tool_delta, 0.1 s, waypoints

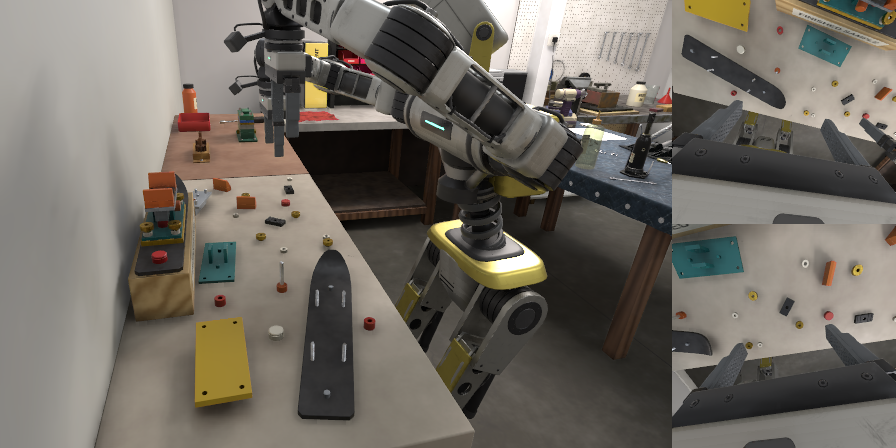R -140 298 1082, 0 100 0, -31 0 95, 110. L -85 181 808, 0 100 0, -31 0 95, 110. Base. Camera 514, 1 42 91, 100 -3 0

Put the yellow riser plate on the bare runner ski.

R499501500501500500500 L500500500500500500500 B500500548
